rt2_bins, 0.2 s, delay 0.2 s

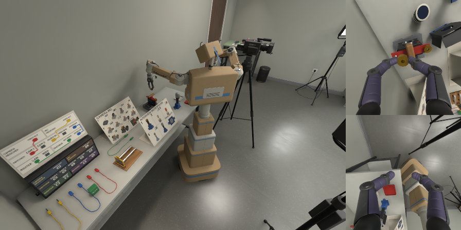R 476 -243 1127, 0 0 -100, -78 -63 0, 38, tips 0 -28 146, 0 27 146. L 399 524 1086, 0 0 -100, -90 -44 1, 19, tips 0 17 145, 0 -18 146. Base. Camera -1280 602 2033, 76 -15 -63, -20 -98 0

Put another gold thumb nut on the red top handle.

0 128 128 128 128 128 128 178 128 128 128 128 128 128 132 142 106 128 127 169 248 128 128 128 128 128 128 128 128 128
